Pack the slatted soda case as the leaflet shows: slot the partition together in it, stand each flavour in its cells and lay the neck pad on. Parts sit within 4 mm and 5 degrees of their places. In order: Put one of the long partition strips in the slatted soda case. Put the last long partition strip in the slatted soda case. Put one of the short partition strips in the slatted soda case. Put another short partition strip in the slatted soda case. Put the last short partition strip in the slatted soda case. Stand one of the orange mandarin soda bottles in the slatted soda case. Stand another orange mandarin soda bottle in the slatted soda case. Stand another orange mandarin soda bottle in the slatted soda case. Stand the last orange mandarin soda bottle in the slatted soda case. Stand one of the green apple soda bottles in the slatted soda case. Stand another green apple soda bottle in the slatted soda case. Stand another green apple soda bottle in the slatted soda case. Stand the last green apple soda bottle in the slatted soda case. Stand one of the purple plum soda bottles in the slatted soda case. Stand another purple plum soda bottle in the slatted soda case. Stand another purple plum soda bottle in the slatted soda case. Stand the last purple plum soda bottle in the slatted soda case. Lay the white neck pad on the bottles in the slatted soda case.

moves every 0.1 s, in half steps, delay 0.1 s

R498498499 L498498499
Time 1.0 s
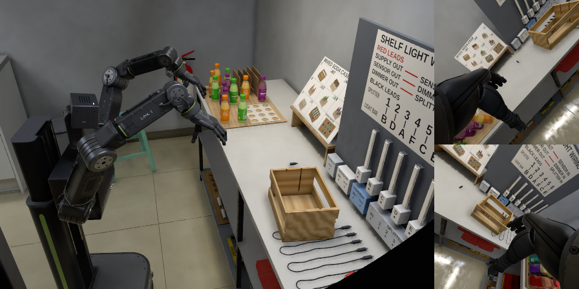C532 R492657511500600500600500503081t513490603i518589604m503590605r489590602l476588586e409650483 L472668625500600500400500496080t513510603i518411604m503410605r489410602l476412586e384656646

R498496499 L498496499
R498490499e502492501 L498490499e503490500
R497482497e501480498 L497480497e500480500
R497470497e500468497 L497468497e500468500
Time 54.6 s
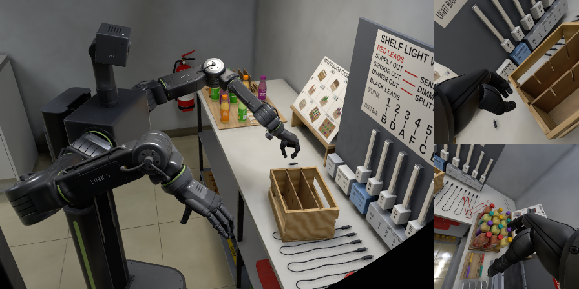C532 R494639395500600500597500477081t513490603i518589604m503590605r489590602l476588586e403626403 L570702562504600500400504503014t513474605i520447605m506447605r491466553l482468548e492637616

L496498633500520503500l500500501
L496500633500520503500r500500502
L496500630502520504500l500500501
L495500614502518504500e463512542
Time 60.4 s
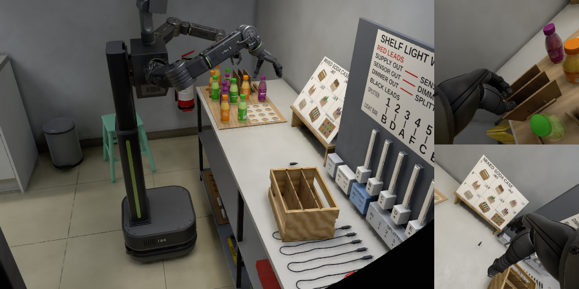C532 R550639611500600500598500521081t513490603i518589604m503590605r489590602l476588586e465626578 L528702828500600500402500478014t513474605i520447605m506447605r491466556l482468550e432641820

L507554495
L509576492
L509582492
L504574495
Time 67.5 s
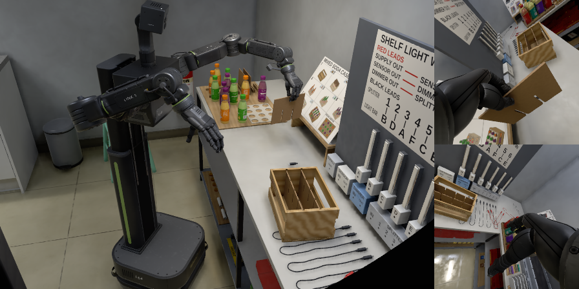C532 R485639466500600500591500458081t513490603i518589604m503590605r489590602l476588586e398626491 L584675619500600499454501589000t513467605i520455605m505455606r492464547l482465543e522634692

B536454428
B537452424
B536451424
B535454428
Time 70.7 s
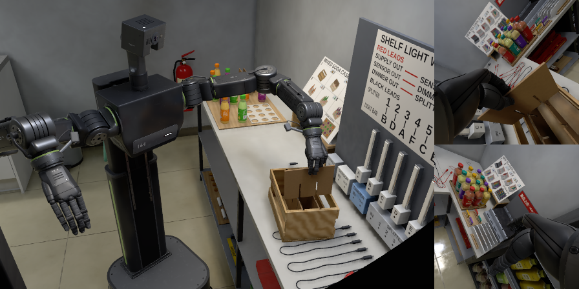C532 R422639403500600500566500425081t513490603i518589604m503590605r489590602l476588586e352626462 L579687508506600497492503600000t513467605i519454606m506454605r492464547l482465543e548640601

L500518503499500504500
L505518504499500507500
L509522502500500510500
L510520503500500510500
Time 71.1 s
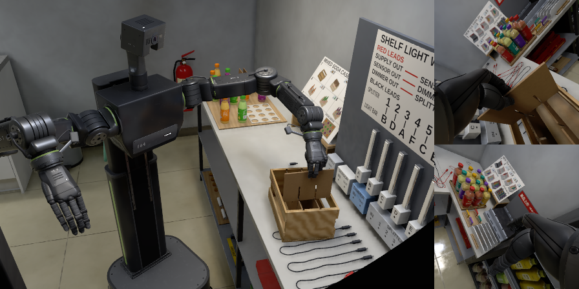C532 R422639403500600500566500425081t513490603i518589604m503590605r489590602l476588586e352626462 L580690508503600497492503600000t513467605i519454606m506454605r492464547l482465543e548642600

L507514503
L503506503
Lt500489496
hold
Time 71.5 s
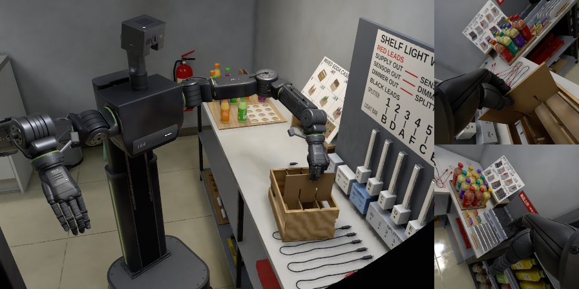C532 R422639403500600500566500425081t513490603i518589604m503590605r489590602l476588586e352626462 L581692508500600497492503600000t513467605i519454606m506454605r492464547l482465543e549643599

hold
L497520503497500500500
L497540503497502500500e502510494
L497558503497502500500
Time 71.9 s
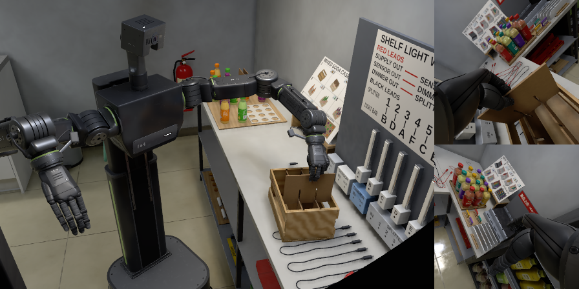C532 R422639403500600500566500425081t513490603i518589604m503590605r489590602l476588586e352626462 L581695508499600496492504600000t512467605i519455606m506454605r492464547l482465543e549644599

L500560503
L499564502
L499566502
L499574502
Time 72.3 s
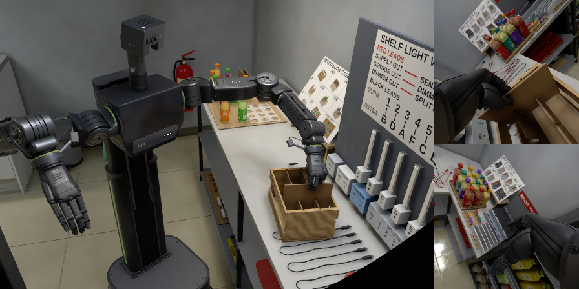C532 R422639403500600500566500425081t513490603i518589604m503590605r489590602l476588586e352626462 L581706508499600495493505600000t512467605i519455606m506454605r492464547l482465543e549648598

L497580503
L497574503
L497560503
L499536502
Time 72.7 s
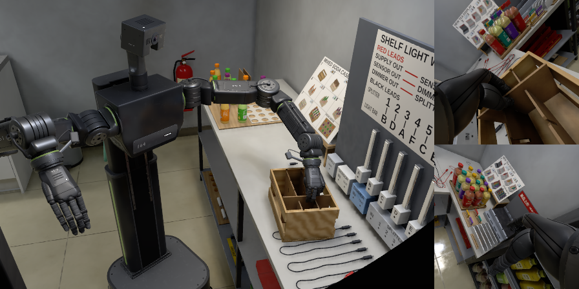C532 R422639403500600500566500425081t513490603i518589604m503590605r489590602l476588586e352626462 L581719508499600495493504600000t512467605i519455606m506454605r492464547l482465543e549654596

L499516502
hold
hold
hold
hold
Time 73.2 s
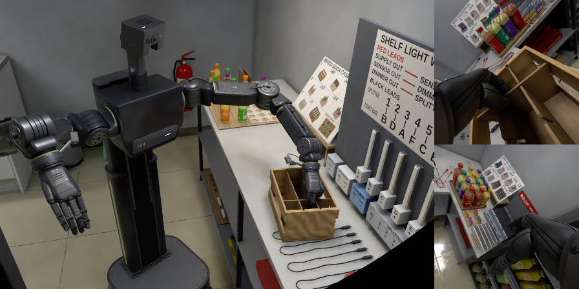C532 R422639403500600500566500425081t513490603i518589604m503590605r489590602l476588586e352626462 L581721508499600495493505600000t512467605i520455606m506454605r492464547l482465543e549655596

hold
Lt501495499i500503499m499503499
L499498502t499500500i500501500m500501500
L499496502t500501500i500499500m500499500
L499490502t500501500i500498500m500498500
L499466504500496500500t500502500i500497500m500497500e501476506
L501438506500490500500t500502500i500497500m500497500
L501420508500478500500t500505500i500495500m500495500r500500501l500500501
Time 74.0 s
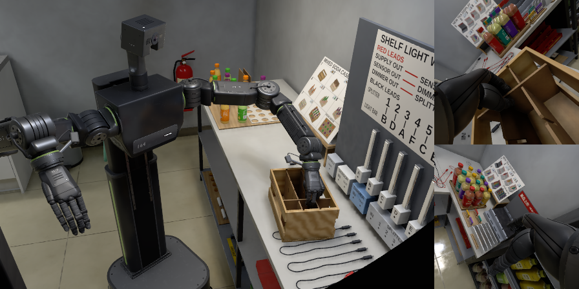C532 R422639403500600500566500425081t513490603i518589604m503590605r489590602l476588586e352626462 L581718508499600495492504600005t512469605i520452606m506452606r492464547l482465543e549651597

L501420511502466501500r500503503l500501504
L502436514502458501500r500502505
L503454515504456501500r500501503l500501502
L503470515504456501500r500500502l500500501e496462505
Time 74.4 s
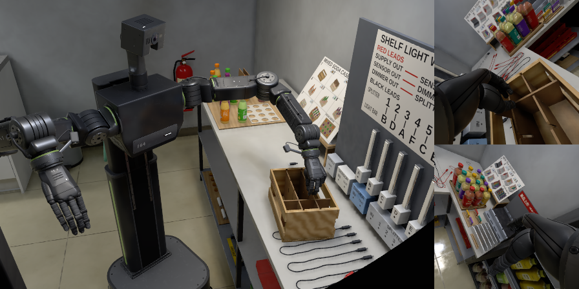C532 R422639403500600500566500425081t513490603i518589604m503590605r489590602l476588586e352626462 L581706510500600496472504596013t512474605i520448606m506447606r492466551l482466547e548644601

L503478512504456501500r500500502l500500501
L503484512502456501500
L503488512502458501500l500500501
L503494512503462500500r500500503l501501503
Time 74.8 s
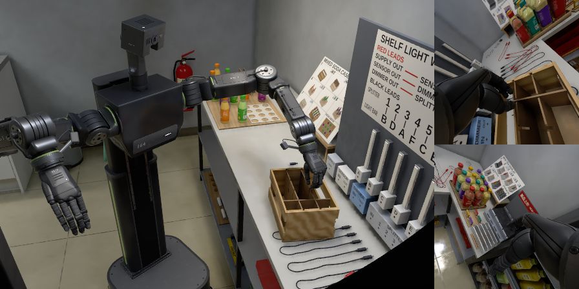C532 R422639403500600500566500425081t513490603i518589604m503590605r489590602l476588586e352626462 L582702512500600498449502586014t512474605i520448606m506447606r492466553l482466548e548639602

L501496511503468500500r500500502
L499498507503480500500l500500501
L499498504500490500500l500500501
hold
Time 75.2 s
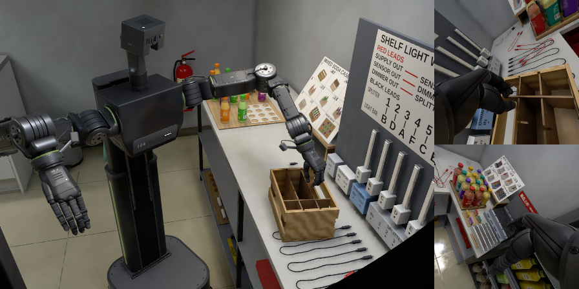C532 R422639403500600500566500425081t513490603i518589604m503590605r489590602l476588586e352626462 L583702513500600500434500576014t512474605i520448606m506447606r492466555l482467550e548638602

hold
hold
hold
Ll500500499 B496505506
B490513517
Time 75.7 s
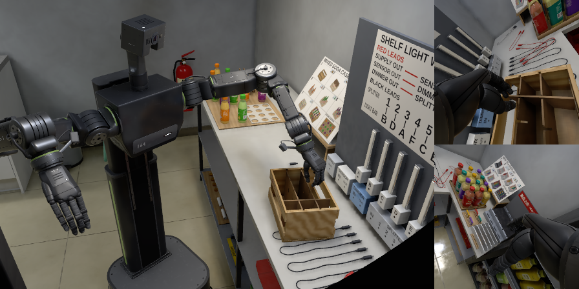C532 R422639403500600500566500425081t513490603i518589604m503590605r489590602l476588586e352626462 L583702513500600499434501575014t512474605i520448606m506447606r492466555l482467551e548638603

B482523530
B474531541
B467539551
B462545559
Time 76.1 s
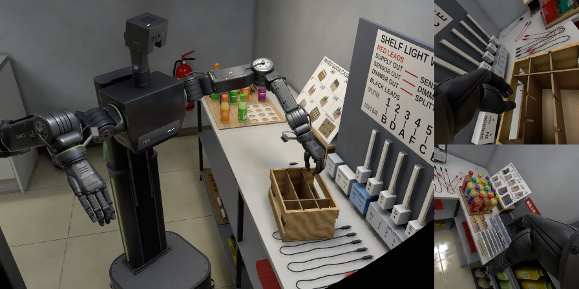C532 R440639417500600500573500431081t513490603i518589604m503590605r489590602l476588586e367626471 L589702542500600500427500569014t512474605i520448606m506447606r492466555l482467550e545638633

B458549565
B456550568
B456551569
B457550568
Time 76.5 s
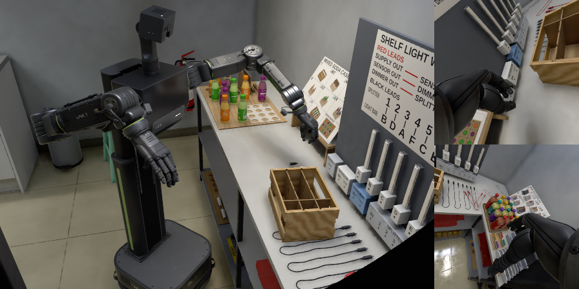C532 R471639451500600500585500447081t513490603i518589604m503590605r489590602l476588586e390626490 L594702601500600499416501554014t512474605i520448606m506447606r492466555l482467550e533638683

B459547563
B464542556
B470536548
B476528538
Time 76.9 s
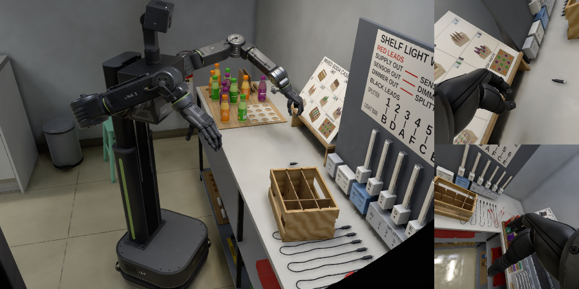C532 R494638487500600500593500462081t513490603i518589604m503590605r489590602l476588586e406626509 L588702657500600499407501538014t512474605i520448606m506447606r492466555l482467550e516638723

B484519526
B492510513
B498506507
B499512513
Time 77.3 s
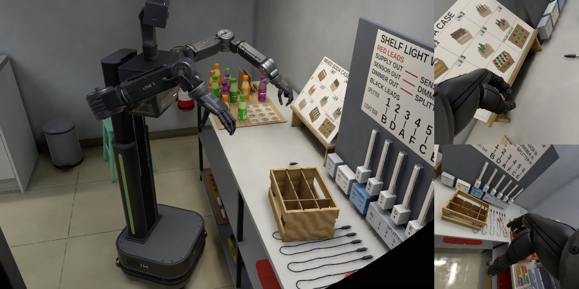C532 R500638501500600500595500468081t513490603i518589604m503590605r489590602l476588586e411626515 L583702677501600499405501532014t512474605i520448606m506447606r492466555l482467550e509638735

B497524525
B494536538
B492546549
B490555558
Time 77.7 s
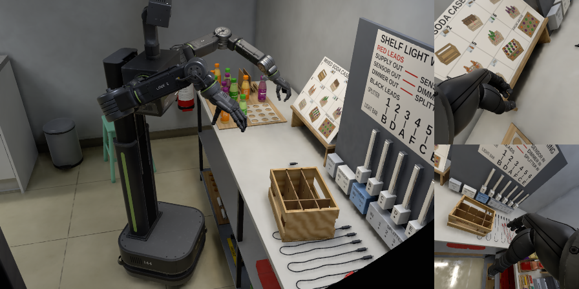C532 R514639517500600501597500476081t513490603i518589604m503590605r489590602l476588586e426626529 L582702700501600500403500524014t512474605i520448606m506447606r492466555l482467550e500638758

B489561564
B488564569
B487565571
B487564570
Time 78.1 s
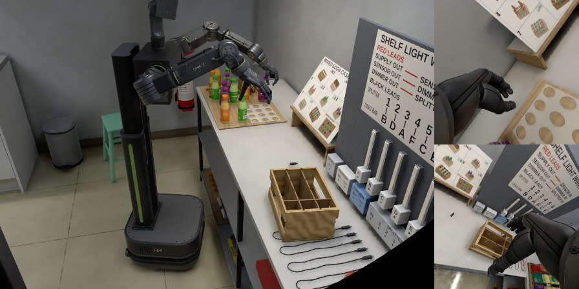C532 R539639565500600500600500495081t513490603i518589604m503590605r489590602l476588586e450626560 L571702757500600500400500505014t512474605i520448606m506447606r492466555l482467550e479638799

B488562567
B490557561
B491550553
B493540543
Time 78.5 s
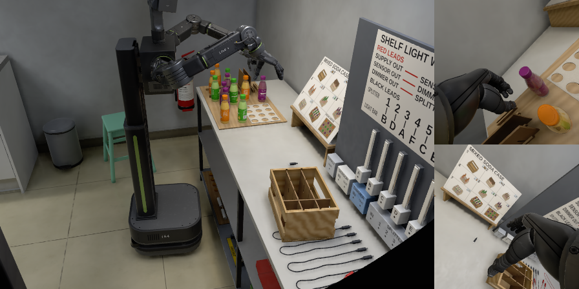C532 R553638616500600500599500514081t513490603i518589604m503590605r489590602l476588586e467626592 L549702811501600499401501486014t512474605i520448606m506447606r492466555l482467550e453638832

B495530532
B497518520
hold
hold
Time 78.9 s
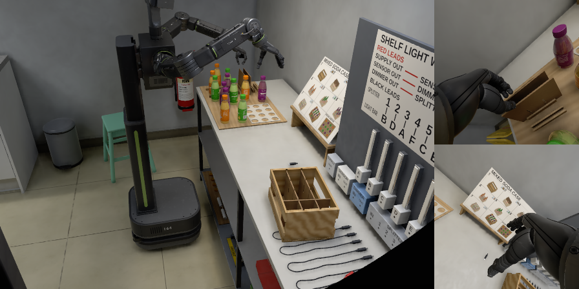C532 R556638638500600500597500522081t513490603i518589604m503590605r489590602l476588586e471626604 L536702832501600499402501478014t512474605i520448606m506447606r492466555l482467550e442638843

hold
hold
hold
L504526498
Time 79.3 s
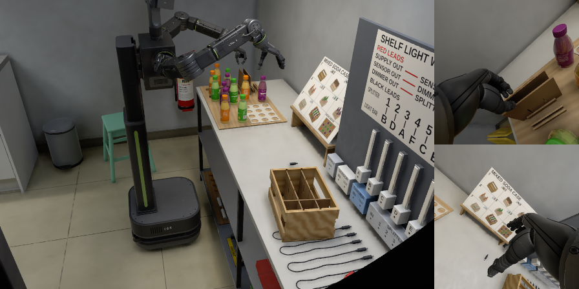C532 R557639636500600500598500522081t513490603i518589604m503590605r489590602l476588586e471626603 L537702830501600500402501478014t512474605i520448606m506447606r492466555l482467550e442638842

L516552490
L522576482500502500500
L521580483
L513574490500502500500
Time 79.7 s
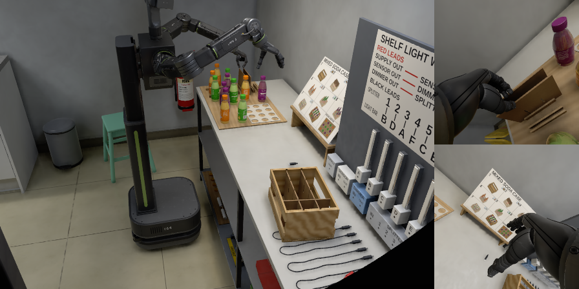C532 R556639637500600500598500522081t513490603i518589604m503590605r489590602l476588586e471626604 L539711829500600500402500478014t512474605i520448606m506447606r492466555l482467550e448642841

L504562495e522534492
L498540499e511526496
Le507518498
Lm499500500
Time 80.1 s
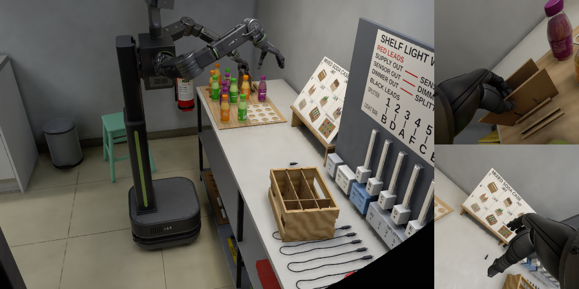C532 R556639637500600500598500522081t513490603i518589604m503590605r489590602l476588586e471626603 L541721828500600500402500479013t512474605i520448606m506448605r492466555l482467550e450647840

hold
hold
Lt501495500i500504500m500503500
Lt501493500i500506500m500505500
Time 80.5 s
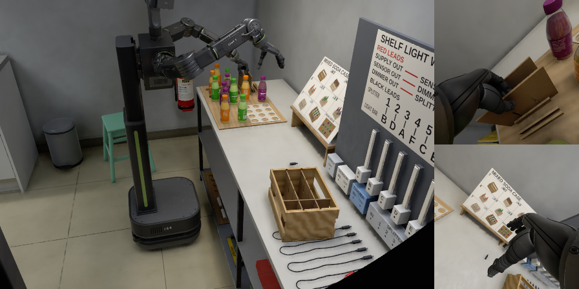C532 R556639637500600500598500522081t513490603i518589604m503590605r489590602l476588586e471626604 L541721828500600500402500479013t512474605i520448606m505449605r492466555l482467550e450647840

Lt500493500i500506500m500505500
Lt500493500i500507500m500505500
Lt500496499i500506499m500505499
Lt500494498i500503499m500502499
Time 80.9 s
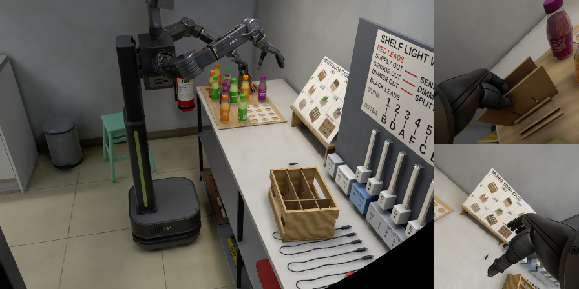C532 R556639637500600500598500522081t513490603i518589604m503590605r489590602l476588586e471626604 L541721828500600500402500479001t513468606i520454607m505454606r492466555l482467550e450647840

Lt501490496i499504498m500503498r500500498l500500499
Lt501486495i498504498m500503498l501500498
Lt501488496r500500497
Lt501488496i498507497m499505497l501499498
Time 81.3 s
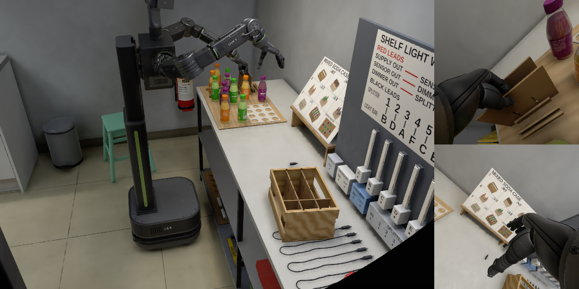C532 R556639637500600500598500522081t513490603i518589604m503590605r489590602l476588586e471626604 L541721828500600500402500479000t513466605i520454606m506454605r492466553l482467548e450647840

L497496500r500500498l501500498
L499484502
L499466502m500505498r500500498l500500498
L497436500
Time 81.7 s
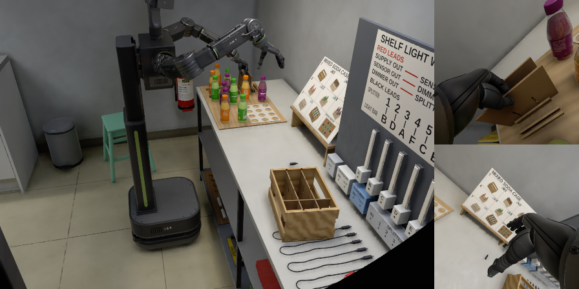C532 R556639637500600500598500522081t513490603i518589604m503590605r489590602l476588586e471626604 L541719828500600500402500479000t512466605i520454606m505454605r492466551l483467546e449646840

L497408500
L497386497i499506498r500500498l500500498
L498374496500502500500
L498374490499508502500e484456500
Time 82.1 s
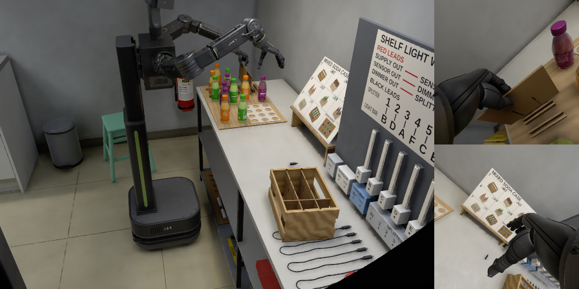C532 R556639637500600500598500522081t513490603i518589604m503590605r489590602l476588586e471626604 L541701828501600500402501479000t512466605i520454606m505454605r492466549l482467544e446641841

L495378483499516502500t502488496r500499499l500499499e490454497
L494394472500526500500
L492412463500536500500
L491436457500542500500
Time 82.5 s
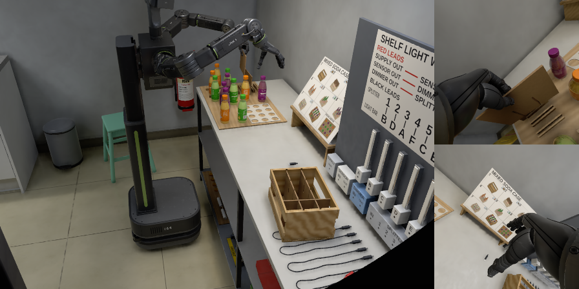C532 R556639637500600500598500522081t513490603i518589604m503590605r489590602l476588586e471626604 L540683824500600500400500492000t513466605i520454606m505454605r492465548l482466543e443634841

L491454454500546500500r499499499l500499500
L491472454500546500500
L491480454500546500500
L491488454500544500500
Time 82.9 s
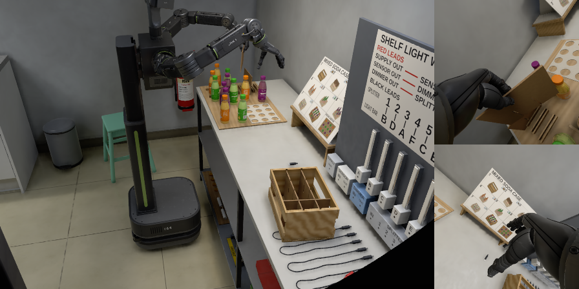C532 R556639637500600500598500522081t513490603i518589604m503590605r489590602l476588586e471626604 L539676816500600500402500519000t513466605i520454606m505454605r491465547l482465543e444634841

L491490457499540502500
L492494465499532502500
L493496477497524500500
L496498486498514499500
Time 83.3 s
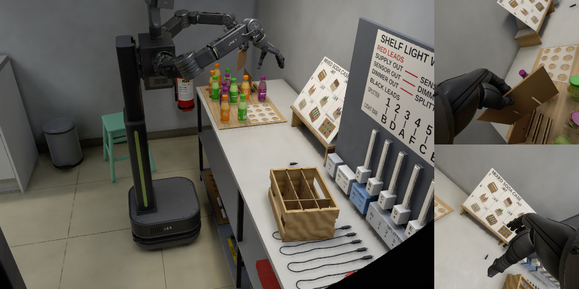C532 R556639637500600500598500522081t513490603i518589604m503590605r489590602l476588586e471626604 L538675809500600500408500539000t513466605i520454606m505454605r491465547l482465543e445634840

hold
hold
hold
B500499499
B501494493
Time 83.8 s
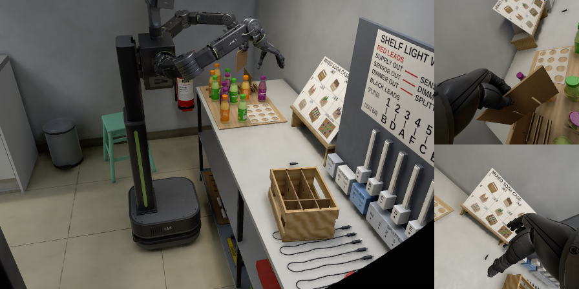C532 R556639637500600500598500522081t513490603i518589604m503590605r489590602l476588586e471626603 L538675809500600500409500542000t513466605i520454606m505454605r491465547l482465543e446635840

B502484481
B503471466
B503460453
B504451442
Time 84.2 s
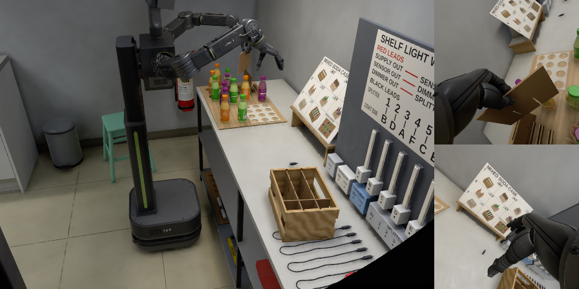C532 R553638621500600499599500515081t513490603i518589604m503590605r489590602l476588586e464626588 L546676793500600499412501548000t513466605i520454606m505454605r491465547l482465543e460635826

L498496490 B504444434
B505439428
B504437425
B504437425
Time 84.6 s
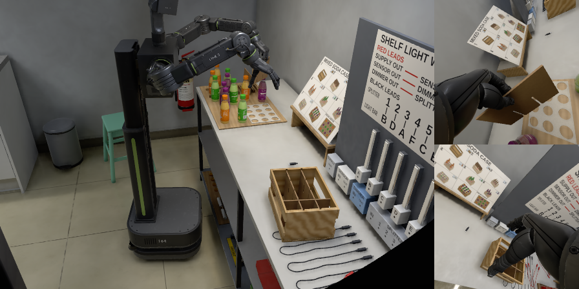C532 R538639570500600500600500496081t513490603i518589604m503590605r489590602l476588586e444626556 L565675741500600499423500564000t513466605i520454606m505454605r491465547l482465543e487635790

B504440429
B504445436
B504453445
B503463456
